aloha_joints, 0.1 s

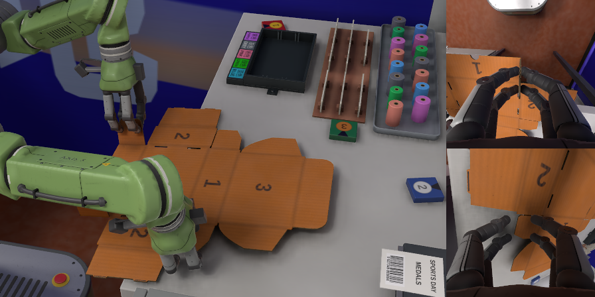R joints 10 19 34 46 163 126 24, 600 -171 29, 3 45 -89, -30 85 43, 33, tips 19 -24 146, 18 25 146, -18 25 146, -18 -25 146. L joints -10 -27 46 97 62 -141 -23, 409 110 36, 11 -13 -99, 2 99 -13, 0, tips 18 5 146, 18 -8 146, -18 -8 146, -18 5 146. Torso joints 687. Base. Camera 817 -840 805, -17 75 -63, 98 21 -1
[-0.179, -0.463, 0.810, 1.699, 1.074, -2.461, -0.403, 0.00, 0.018, 0.005, 0.146, 0.018, -0.008, 0.146, -0.018, -0.008, 0.146, -0.018, 0.005, 0.146, 0.168, 0.331, 0.601, 0.797, 2.849, 2.191, 0.421, 0.26, 0.019, -0.024, 0.146, 0.018, 0.025, 0.146, -0.018, 0.025, 0.146, -0.018, -0.025, 0.146, 0.687, 0.000, 0.000, 0.000]

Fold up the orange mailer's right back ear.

[-0.202, -0.493, 0.640, 1.874, 0.865, -2.202, -0.585, 0.00, 0.018, -0.008, 0.140, 0.018, 0.013, 0.136, -0.018, 0.010, 0.137, -0.018, -0.015, 0.135, 0.166, 0.338, 0.596, 0.790, 2.849, 2.189, 0.418, 0.26, 0.019, -0.024, 0.146, 0.018, 0.025, 0.146, -0.018, 0.025, 0.146, -0.018, -0.024, 0.146, 0.687, 0.000, 0.000, 0.000]
